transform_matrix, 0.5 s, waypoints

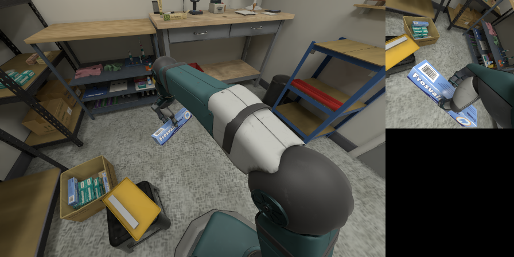R 260 512 732, 10 -36 -93, 5 93 -36, 35, tips 15 21 125, 21 71 125, 5 71 125. Base. Head 35 49. Camera 3 218 1129, 54 38 -75, 58 -81 0
matrix: -0.994 0.047 0.098 0.260 0.008 0.931 -0.364 0.512 -0.109 -0.361 -0.926 0.732; gripper: 0.035; thumb: 0.015 0.021 0.125; index: 0.021 0.071 0.125; middle: 0.005 0.071 0.125
base: 0.000 0.000 0.000
head: 0.618 0.849

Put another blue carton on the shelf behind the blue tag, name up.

matrix: -0.994 0.047 0.097 0.261 0.008 0.931 -0.364 0.512 -0.107 -0.361 -0.926 0.732; gripper: 0.020; thumb: 0.017 0.034 0.122; index: 0.020 0.062 0.123; middle: 0.004 0.067 0.124
base: -0.159 0.020 -0.263
head: 0.617 0.849
